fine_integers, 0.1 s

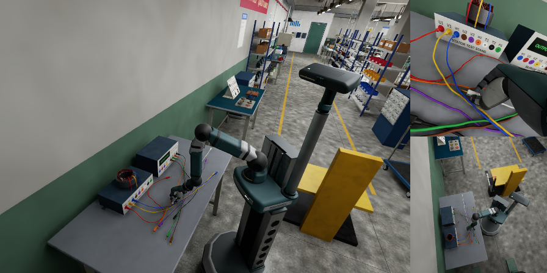R 482 -207 13, 28 22 -93, 56 -83 -2, 0, tips 16 36 123, 17 57 124, 6 44 71. Base. Camera 698 741 1108, -33 -79 -51, -94 34 8
48236,-20721,1336,-28409,-8684,-5116,0,1559,3592,12274,1655,5741,12385,627,4375,7099,0,0,0

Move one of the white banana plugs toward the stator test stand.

48184,-20856,1386,-28441,-8664,-5101,0,1560,3878,12280,1651,5395,12344,625,4372,6872,2,0,2
